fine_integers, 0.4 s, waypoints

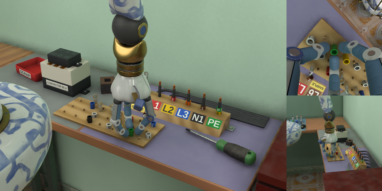R 418 -59 742, 0 0 -100, -37 93 0, 18, tips 0 -17 146, 15 8 147, -15 9 146. Base. Camera -151 -544 1243, 69 54 -48, 62 -78 1
41836,-5869,74219,5842,-30843,12,1800,0,-1718,14616,1461,837,14674,-1465,859,14642,0,0,0

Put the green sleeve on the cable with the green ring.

41847,-5859,74251,6051,-30778,26,875,0,-1318,14616,961,537,14674,-1032,542,14653,21,-1,4
